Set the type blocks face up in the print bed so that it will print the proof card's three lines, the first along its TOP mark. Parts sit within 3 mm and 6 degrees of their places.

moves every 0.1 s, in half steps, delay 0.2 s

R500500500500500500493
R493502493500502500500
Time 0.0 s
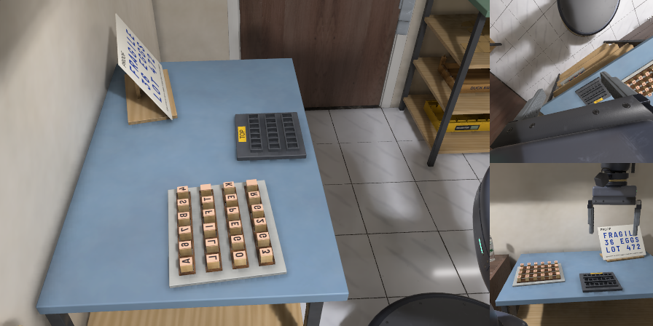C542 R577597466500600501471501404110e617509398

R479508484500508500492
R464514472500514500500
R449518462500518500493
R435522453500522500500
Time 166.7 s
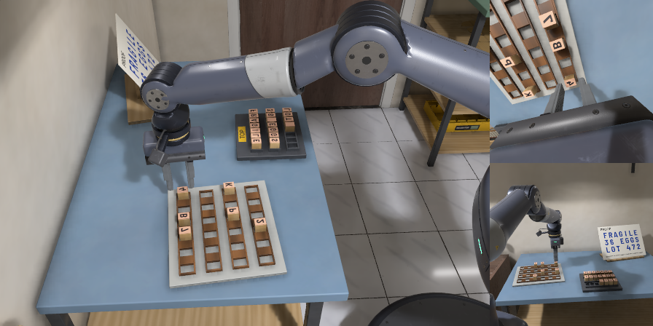C542 R465661416500600500401500487031e543575398

R504522501
R504516501500498500484
R502510501
hold
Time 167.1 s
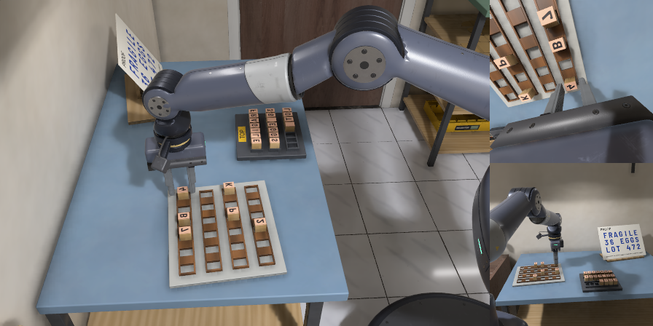C542 R465665416500600500401500485031e542577398

R502500501
hold
hold
R502500501500500500490
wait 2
R502488501
R502476501
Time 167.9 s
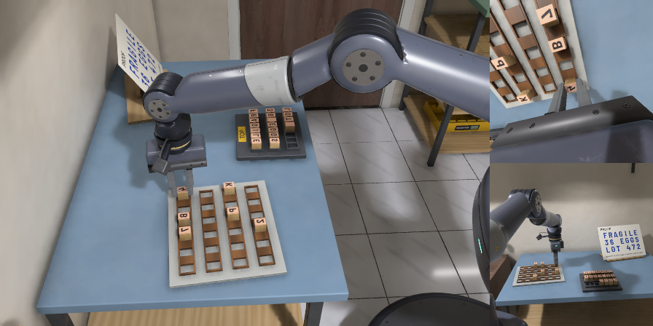C542 R465666416500600500401500485021e542578398

R502464501
R504462501
R517468511500502500500
R532476524
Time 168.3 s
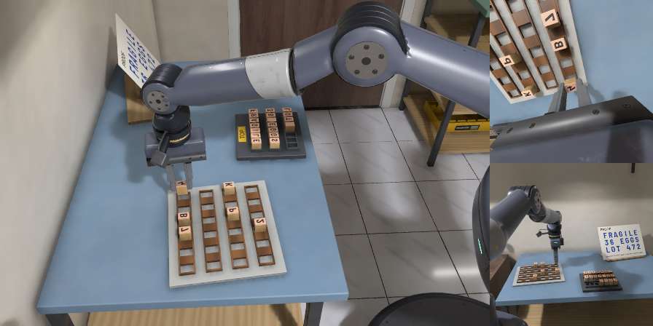C542 R465660416500600500401500485021e543574398

R550480540500502500500
R563482550500504500500
R573486557500504500500
R576492559500504500500
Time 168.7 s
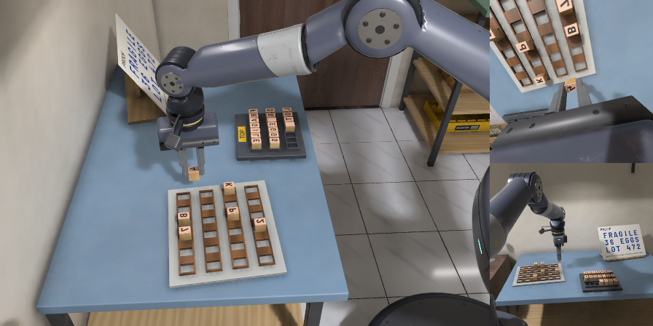C542 R475656424500600500401500487021e548562402

R578496560500504500500
R578498560500504500500
R578498560500504500500
R578498560500504500500
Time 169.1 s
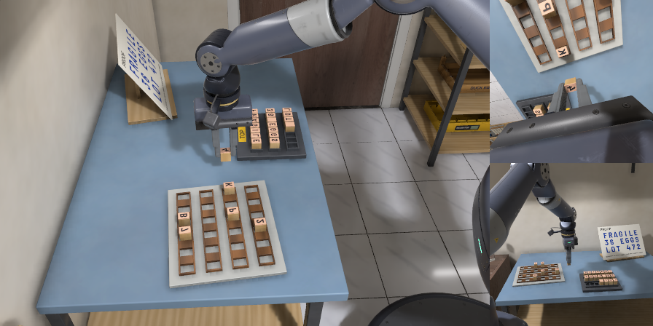C542 R489655436500600500401500490021e555553407

R576498559501504498500
R578498560501504498500
R577498562500504500500
R576502559500504500500
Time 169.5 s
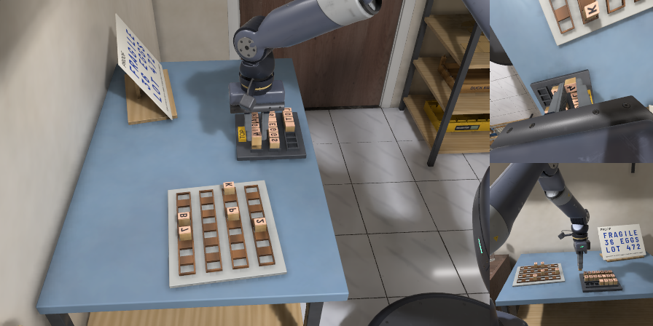C542 R508655451500600500400500493021e565544416

R565504550
R550506540500502500500
R535506527
R523506515
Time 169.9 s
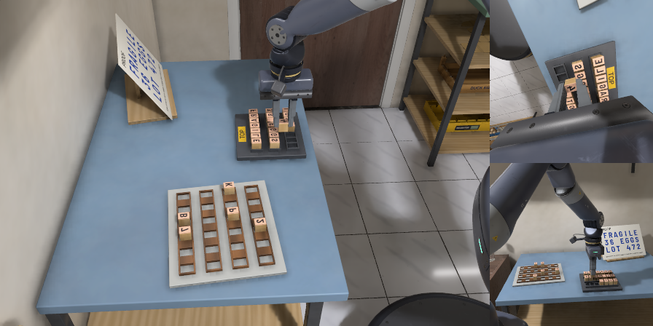C542 R522656462500600500400500495021e572542423

hold
hold
R500498500
hold
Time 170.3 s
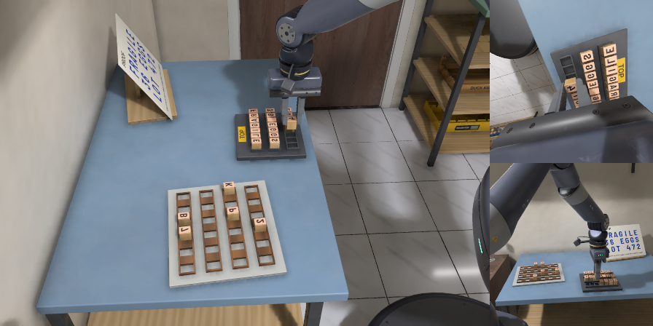C542 R525657464500600500400500495021e573542424

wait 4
R501500498
hold
hold
hold
R503508499
R503518499500502500500
R503522499
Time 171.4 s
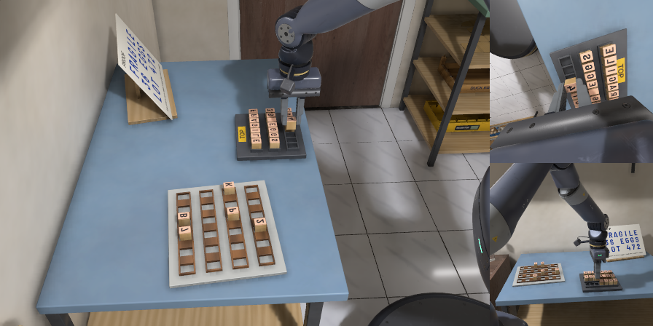C542 R525657464500600500400500495021e573542424

R503518499
R502514501
R502512501
R503512499
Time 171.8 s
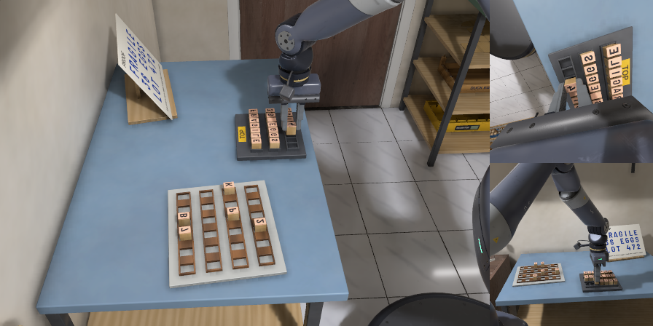C542 R525662464500600500400500496021e571544426

R501510498
R501506498
hold
hold
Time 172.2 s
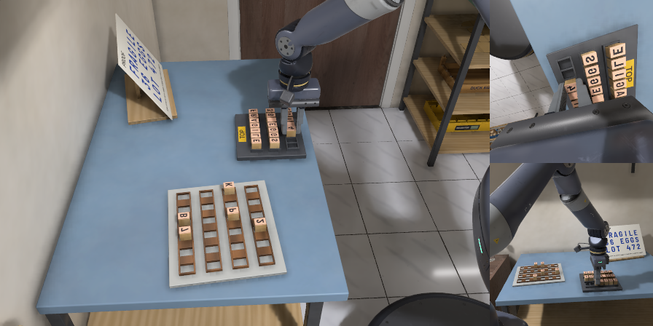C542 R525665464500600500400500496021e570546427

R503498499500500500510
hold
R501498498
hold
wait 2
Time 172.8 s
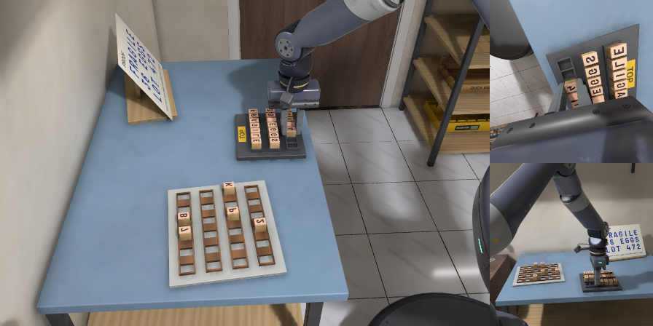C542 R525665464500600500400500496025e570546426

R503496499
R503482499
R499468497
R489470483
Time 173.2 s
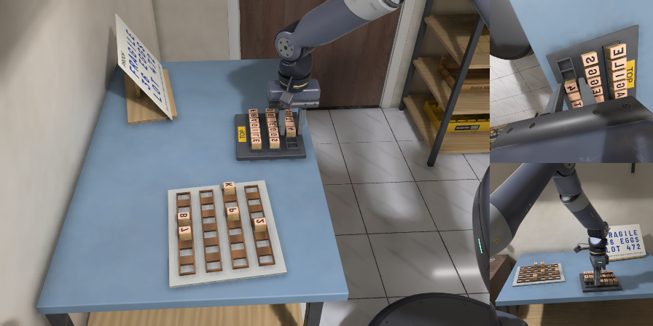C542 R525664464500600500400500496031e570546426

R477480466500498500500
R461484446
R451486432500498500500
R443488422500496500500
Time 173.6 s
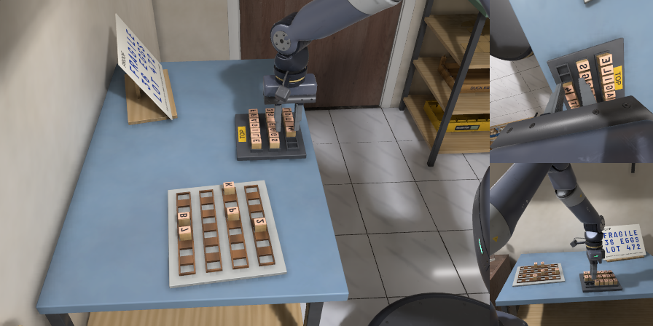C542 R520658457500600500400500495031e570542421

R441492418
R440496416500498500500
R440500416500498500500
R439500415500496500500
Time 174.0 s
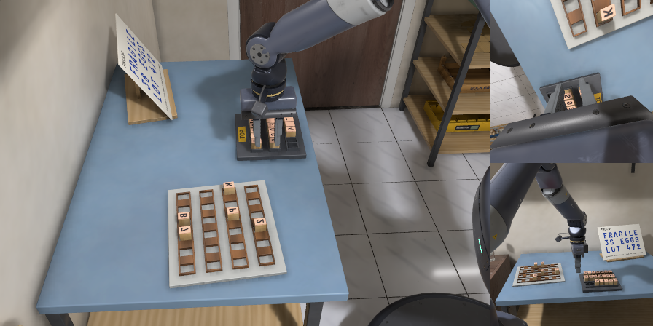C542 R507657440500600500400500493031e563543411

R439498417499496502500
R439498417
R439500417499498502500
R439498415500496500500
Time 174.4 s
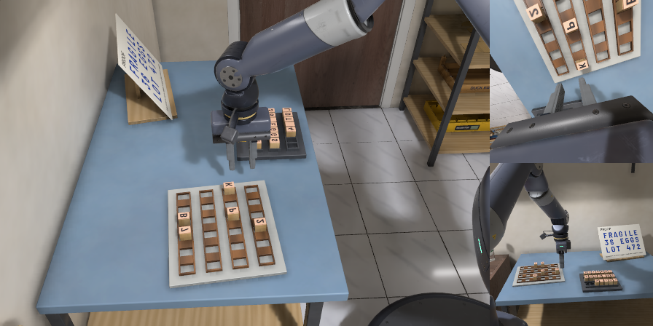C542 R495657424500600500400500491031e558546403

R442500417500496500500
R439502417
R440506420499498502500
R450510429499496502500
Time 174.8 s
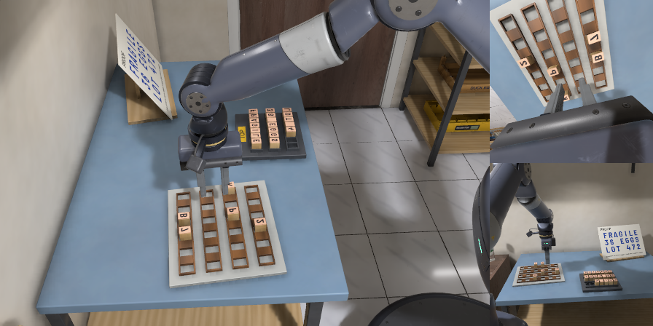C542 R481657405501600500401501489031e551552393

R461512443
R474514464
R485514479
hold
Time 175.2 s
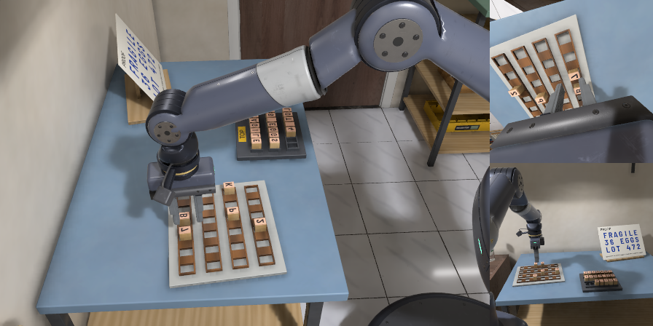C542 R470660390500600500401500487031e545563384

R498500499
hold
hold
hold
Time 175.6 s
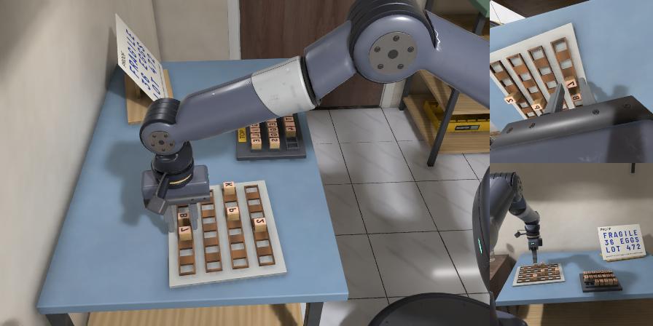C542 R468661389500600500401500487031e544565384

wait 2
R503498502
hold
R503496502
hold
R502498501
R502500501
R503510502
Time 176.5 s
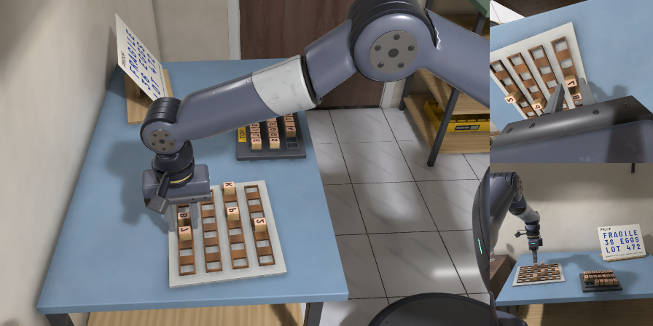C542 R469661389500600500401500487031e544564384

R504520501500498500500
R504522501
R502518501500500500484
R502510501
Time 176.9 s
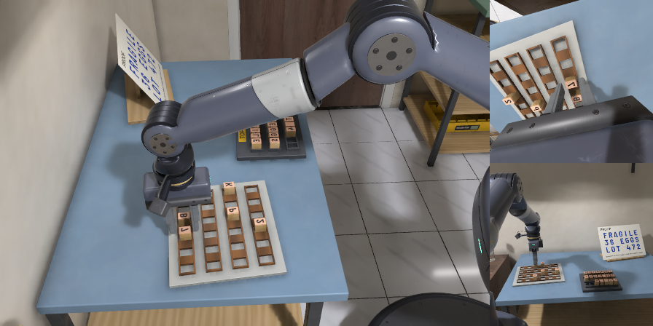C542 R469664389500600500401500487031e544566384

hold
R502500501
hold
hold
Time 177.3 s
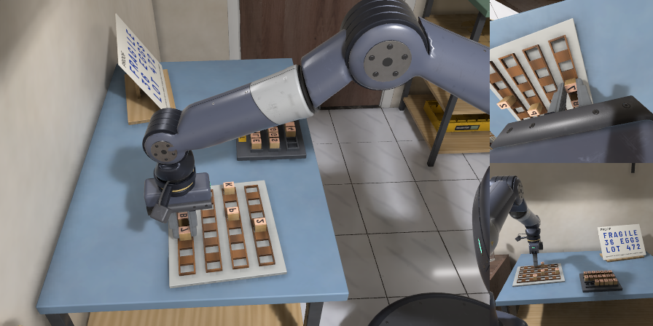C542 R469666389500600500401500487021e543567384

R502488501500500500490
R502476501
R502464501
R505460503
R516468515
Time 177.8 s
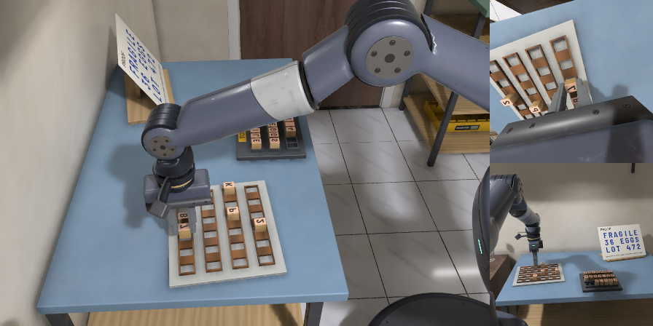C542 R469663389500600500401500487021e543566384

R527476532
R541482551500502500500
R552484563
R560488573500504500500
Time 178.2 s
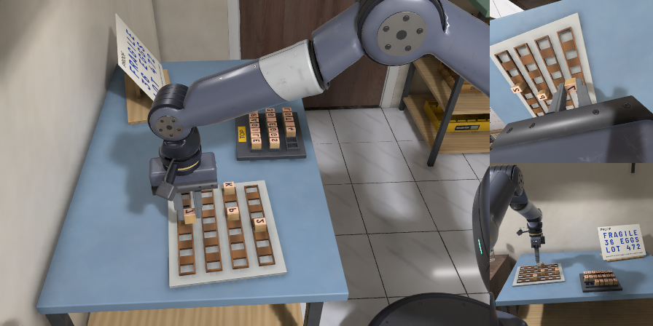C542 R474657396500600500401500487021e548557387

R562492576
R564496578500502500500
R566496579500504500500
R563496579
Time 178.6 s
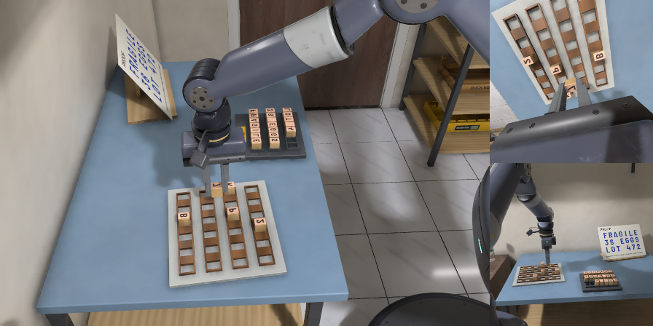C542 R487655412500600500401500489021e554548396

R563498579501502498500
R564500578501504498500
R564498578
R564498578500502500500
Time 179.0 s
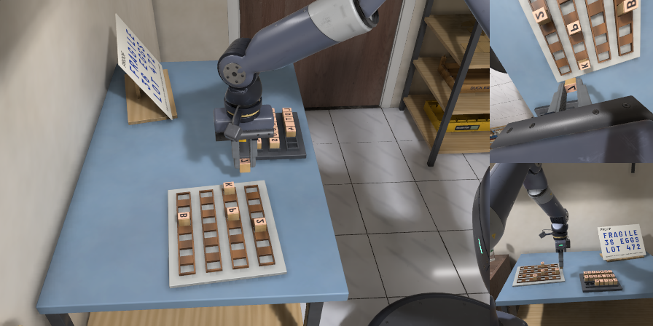C542 R501655429500600500400500492021e561543405

R564498578500504500500
R564500578
R562502574500502500500
R554504564500502500500
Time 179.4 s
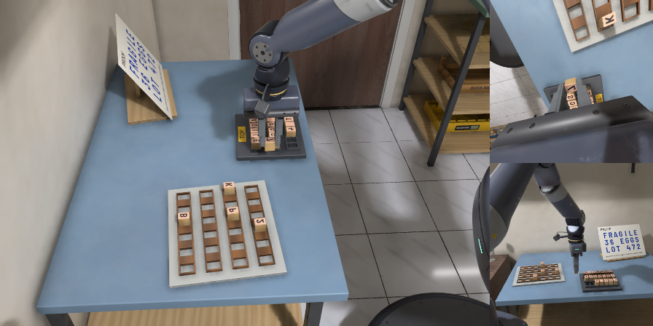C542 R513655444500600500400500494021e566540412

R543506552
R529506536503502499500
R517506521
R509502508
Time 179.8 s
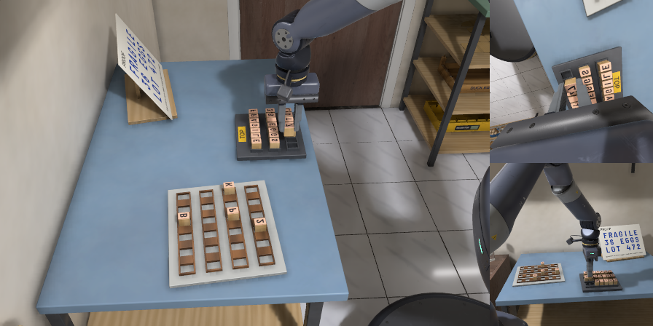C542 R523657457500600500400500495021e572540420

hold
hold
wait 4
R501500498
hold
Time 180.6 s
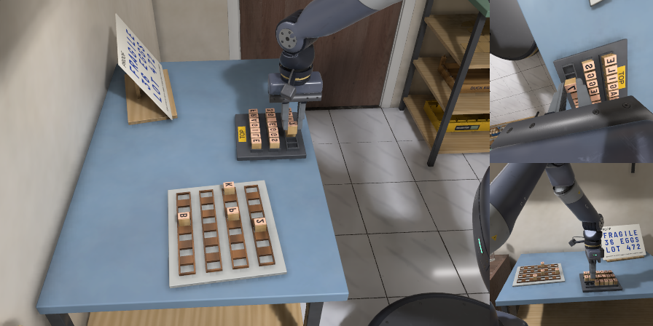C542 R525657459500600501400500496021e573540422

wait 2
R503508499
R503518499
R503522499
R503520499
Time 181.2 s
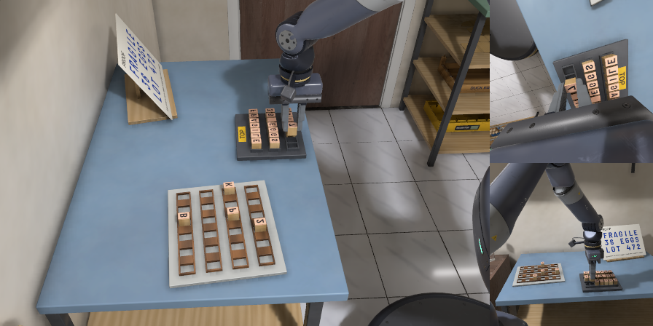C542 R525659459500600501400500496021e572540422

R501516498499500502500
R501512498
R503510499
R503512499
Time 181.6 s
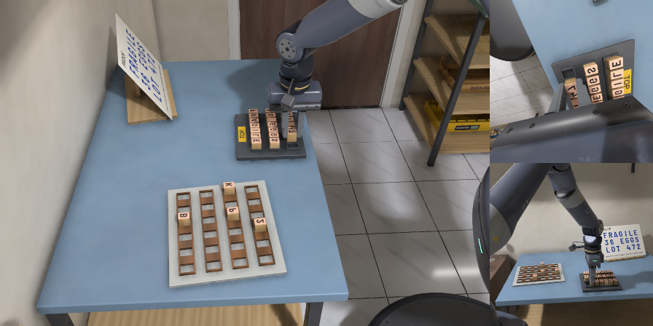C542 R525663459500600500400500496021e571543423

hold
hold
hold
R501498498500500500510
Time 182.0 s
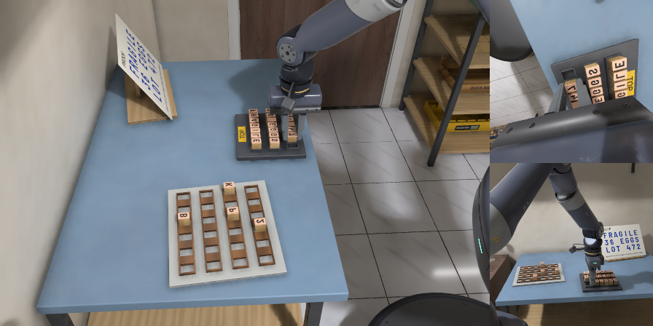C542 R525665459500600500400500496021e570544424

hold
hold
hold
R500490500
R500474500
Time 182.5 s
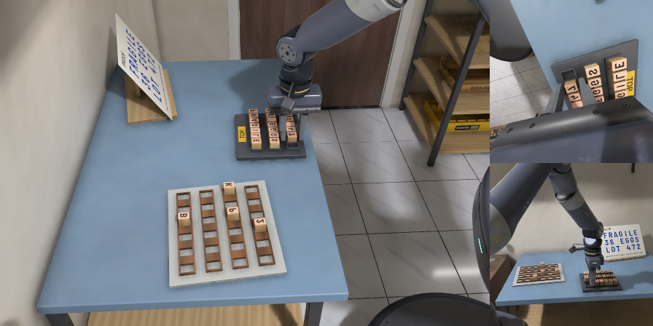C542 R525665459500600500400500496031e570544424

R499468490
R495476471
R485482450500498500500
R478484431
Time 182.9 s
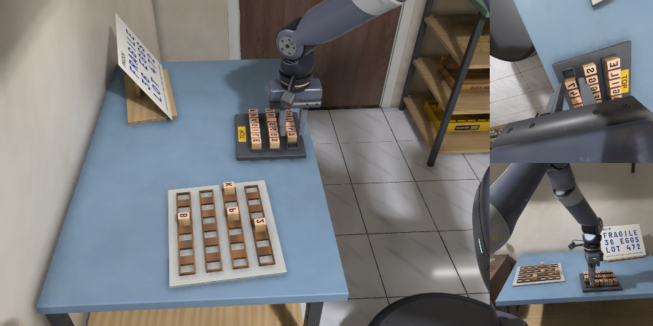C542 R525660457500600500400500496031e571542422

R475486417500496500500
R475492407500496500500
R472496403500496500500
R471496405500496500500
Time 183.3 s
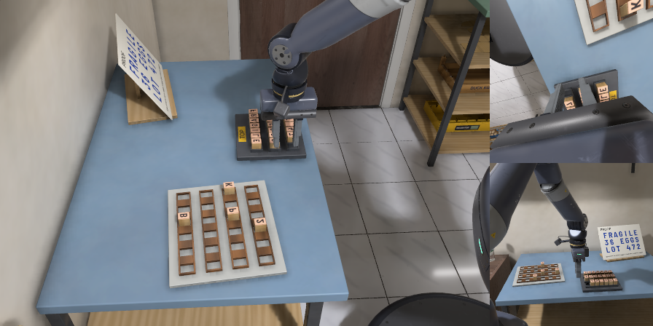C542 R519657439500600500400500493031e569537411

R471498405
R471500405500496500500
R472502403
R472504403497496501500
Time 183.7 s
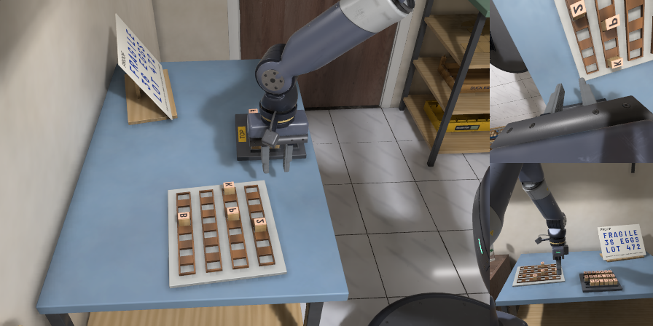C542 R513657420500600501400500491031e566536402

R475506414497496501500
R479510426
R484514447500498500500
R490514467
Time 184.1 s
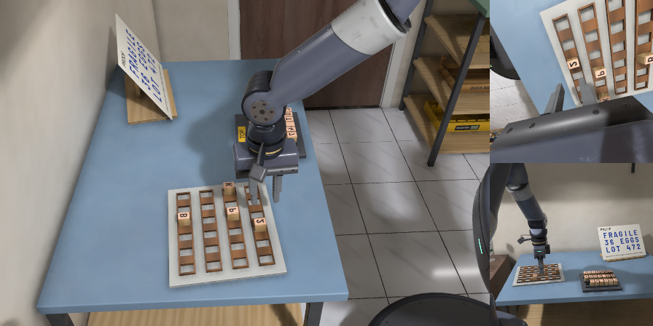C542 R506659399500600500401500488031e561537389

R497510483
hold
hold
R502498501
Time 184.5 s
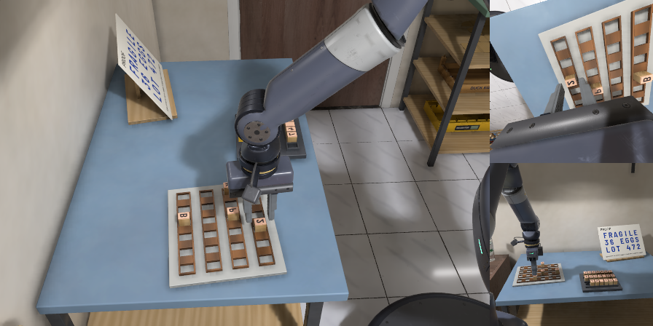C542 R504661394501600500401501488031e559539387

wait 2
R503510499499498502500
R503522499
R503524499500498500500
R502516501500500500484
